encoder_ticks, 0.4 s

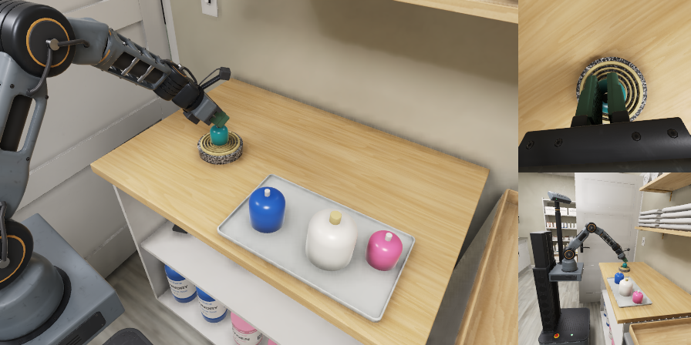R joints -14 34 97 -58 25 -98, 642 73 107, 60 -22 -77, -34 -94 1, 11. Torso joints 526. Camera 80 -529 648, 57 47 -67, 64 -77 0
1892,2440,3153,1388,2330,933,11,526

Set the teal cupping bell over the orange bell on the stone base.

1892,2453,3155,1361,2323,963,0,526
